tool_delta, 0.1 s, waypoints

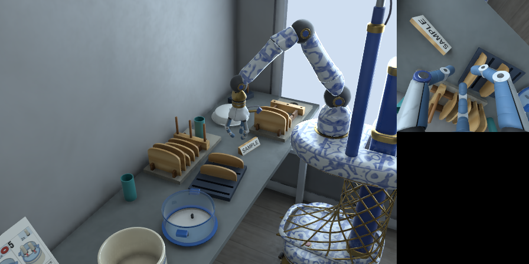R 135 976 1509, 1 100 0, -45 0 -89, 36, tips 0 -26 147, 23 13 146, -23 13 146. Base. Camera 1133, -3 54 84, 100 5 0

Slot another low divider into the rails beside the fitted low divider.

R494529509500500502499t500499499i500500500m500500500 B500499500
